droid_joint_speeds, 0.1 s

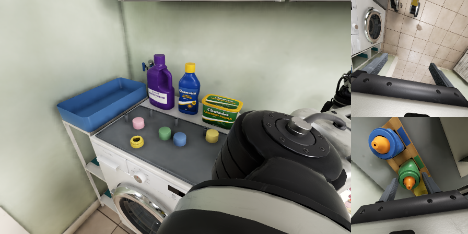R joints 100 133 -92 37 -99 88 108, -187 -738 119, 0 -1 -100, 40 92 0, 64. L joints 152 29 -120 90 -39 97 -130, 379 140 451, 0 0 -100, 0 100 0, 110. Torso joints 472. Base. Head -63 34. Camera 80 -79 513, 37 -74 -56, -89 -45 0

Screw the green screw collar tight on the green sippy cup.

[-0.05, -0.02, -0.08, -0.04, 0.12, -0.04, -2.05, 0.42, 0.00, 0.01, 0.00, 0.01, 0.00, 0.00, 0.00, 0.00, 0.000, 0.000, 0.000, 0.00, 0.00, 0.00]
